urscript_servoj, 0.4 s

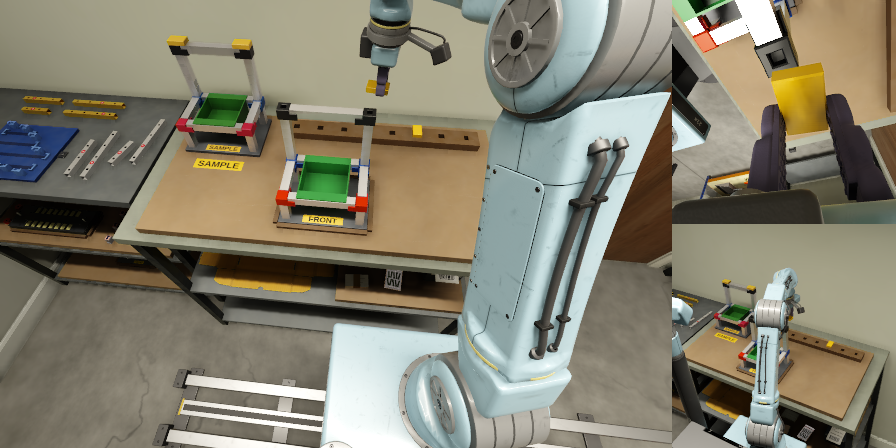R joints -15 22 5 84 -28 88 -88, 544 162 316, 1 0 -100, 99 -14 1, 25. Torso joints 534. Base. Camera 10 192 658, 54 6 -84, 10 -99 0
servoj([-0.2578, 0.3829, 0.0940, 1.4592, -0.4891, 1.5408, -1.5272])
rq_move(165)
set_torso([0.534])
set_base([0.000, 0.000, 0.0000])

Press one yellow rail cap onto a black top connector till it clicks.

servoj([-0.2669, 0.3807, 0.1316, 1.5378, -0.4701, 1.4486, -1.5843])
rq_move(194)
